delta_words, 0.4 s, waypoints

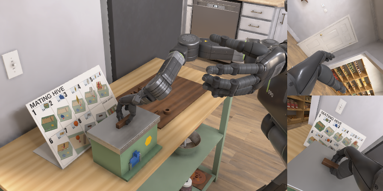R -81 705 943, -22 97 -5, -78 -15 61, 16, tips 15 29 125, 24 61 126, 6 61 126, -10 42 56, -22 41 51. L 128 221 494, -97 -15 20, 23 -16 96, 96, tips 15 12 123, 21 -106 124, 4 -106 125, -13 -107 122, -28 -104 102. Camera 889, 0 53 85, 100 0 0

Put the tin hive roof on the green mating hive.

R right 0 tipaway 0 open 24t500487500i500515500m500515500r500498506l501498505 L right 0
